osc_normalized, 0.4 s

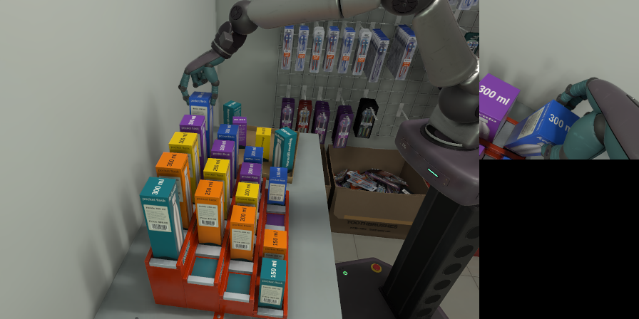R 684 -207 341, 3 13 -99, 95 -32 -1, 47, tips 15 14 125, 24 76 125, 6 76 125, -10 43 56, -22 42 50. Base. Camera 731 596 721, -16 -80 -59, -98 18 1

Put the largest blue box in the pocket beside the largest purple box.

[0.000, -0.014, -0.067, -0.001, 0.002, 0.014, 0.32, 0.000, 0.000, 0.000, 0.000, 0.000, 0.000, 0.000, 0.000, 0.000, 0.000, 0.000, 0.000, 0.000, 0.000, 0.000, 0.000, 0.000, 0.000]
